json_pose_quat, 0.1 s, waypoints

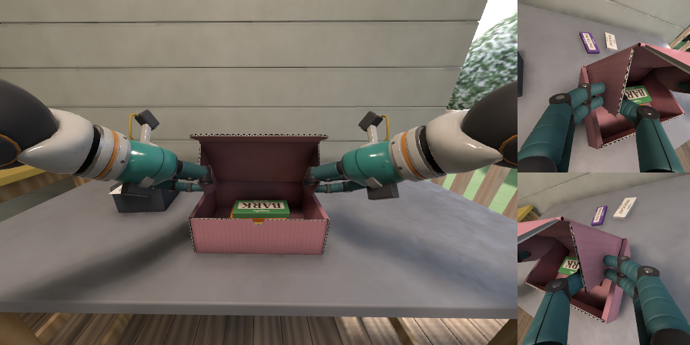R 507 -112 121, 71 44 -55, 33 -90 -29, 3, tips 0 -12 146, 12 7 145, -12 8 146. L 507 111 124, 73 -42 -54, -31 -91 29, 0, tips 0 9 145, 12 -6 145, -12 -7 146. Base. Head 0 22. Camera 200 0 266, 93 0 -37, 0 -100 0
{"right": {"position": [0.507, -0.112, 0.121], "rotation": [0.209, -0.877, -0.085, -0.425], "gripper": 0.003, "thumb": [0.000, -0.012, 0.146], "index": [0.012, 0.007, 0.145], "middle": [-0.012, 0.008, 0.146]}, "left": {"position": [0.507, 0.111, 0.124], "rotation": [0.203, 0.875, -0.077, 0.433], "gripper": 0.000, "thumb": [0.000, 0.009, 0.145], "index": [0.012, -0.006, 0.145], "middle": [-0.012, -0.007, 0.146]}, "base": [0.000, 0.000, 0.000], "head": [0.001, 0.384]}

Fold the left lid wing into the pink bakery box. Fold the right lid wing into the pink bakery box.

{"right": {"position": [0.508, -0.113, 0.119], "rotation": [0.209, -0.881, -0.110, -0.411], "gripper": 0.012, "thumb": [0.000, -0.017, 0.145], "index": [0.012, 0.014, 0.145], "middle": [-0.012, 0.015, 0.146]}, "left": {"position": [0.509, 0.110, 0.121], "rotation": [0.206, 0.879, -0.102, 0.417], "thumb": [0.000, -0.018, 0.129], "index": [0.012, 0.010, 0.138], "middle": [-0.012, 0.012, 0.136]}, "base": [0.001, 0.000, 0.000], "head": [0.004, 0.381]}
